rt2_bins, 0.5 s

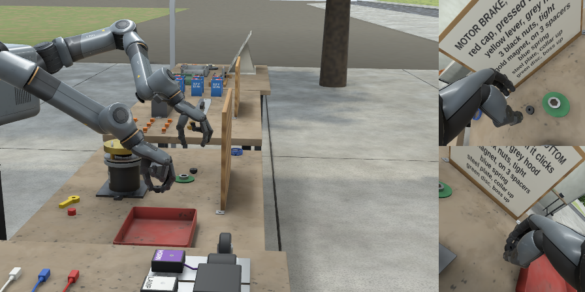R 726 -89 69, 0 0 -100, 90 43 0, 16, tips 17 29 123, 25 62 125, 6 60 124, -14 43 56. L 664 240 110, 0 0 -100, -95 -30 0, 48, tips 17 -15 123, 27 -79 124, 6 -79 124, -13 -40 67. Base. Camera 1489 -1343 591, -40 87 -27, 91 42 1

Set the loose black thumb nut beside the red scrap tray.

0 140 125 103 128 128 127 251 127 125 129 128 129 128 128 129 129 128 128 128 128 128 128 128 128 128 126 128 128 128 128 128 128 128 128 128 128 128 128 128 128 128
